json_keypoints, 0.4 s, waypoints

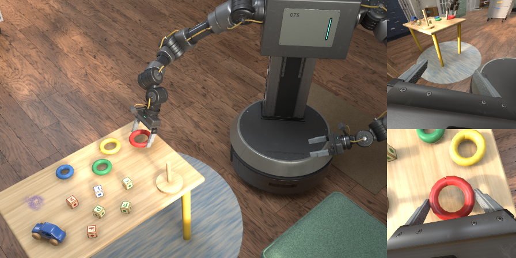R 376 -666 501, 31 -34 -89, -74 -67 -1, 104. L 384 65 507, 1 -95 -33, -95 9 -31, 110. Camera 1736 -315 1896, -71 -6 -70, -9 100 0
{"right": {"points": [338.6, -625.5, 607.2, 422.1, -624.1, 500.9, 330.1, -707.7, 500.2]}, "left": {"points": [382.3, 178.4, 546.7, 322.4, 71.2, 487.2, 445.3, 58.9, 527.7]}}

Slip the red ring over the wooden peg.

{"right": {"points": [428.6, -562.1, 700.0, 507.7, -554.6, 593.8, 434.9, -640.9, 593.5]}, "left": {"points": [382.3, 178.5, 546.4, 322.5, 71.2, 486.9, 445.3, 58.9, 527.7]}}
